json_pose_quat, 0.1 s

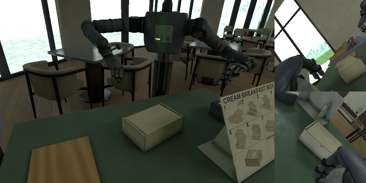R 528 -176 948, 5 7 -100, 49 87 9, 0, tips 15 41 124, 24 50 125, 6 50 125, -10 41 60, -22 40 55. L 368 401 976, 54 -45 -71, -55 45 -71, 48, tips 15 -15 125, 24 -78 125, 7 -79 125, -10 -40 66, -22 -39 60. Base. Camera 1345 142 1311, -87 -22 -44, -26 96 3
{"right": {"position": [0.528, -0.176, 0.948], "rotation": [0.015, 0.253, 0.967, 0.041], "gripper": 0.000, "thumb": [0.015, 0.041, 0.124], "index": [0.024, 0.050, 0.125], "middle": [0.006, 0.050, 0.125], "ring": [-0.010, 0.041, 0.060], "little": [-0.022, 0.040, 0.055]}, "left": {"position": [0.368, 0.401, 0.976], "rotation": [0.162, -0.394, 0.836, -0.346], "gripper": 0.048, "thumb": [0.015, -0.015, 0.125], "index": [0.024, -0.078, 0.125], "middle": [0.007, -0.079, 0.125], "ring": [-0.010, -0.040, 0.066], "little": [-0.022, -0.039, 0.060]}, "base": [0.000, 0.000, 0.000]}

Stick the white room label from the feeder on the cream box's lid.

{"right": {"position": [0.528, -0.177, 0.948], "rotation": [0.015, 0.253, 0.966, 0.042], "thumb": [0.015, 0.044, 0.123], "index": [0.023, 0.048, 0.124], "middle": [0.006, 0.049, 0.125], "ring": [-0.010, 0.042, 0.059], "little": [-0.021, 0.040, 0.055]}, "left": {"thumb": [0.016, -0.015, 0.125], "index": [0.024, -0.079, 0.125], "middle": [0.007, -0.078, 0.125], "little": [-0.021, -0.039, 0.060]}, "base": [0.000, 0.000, 0.048]}
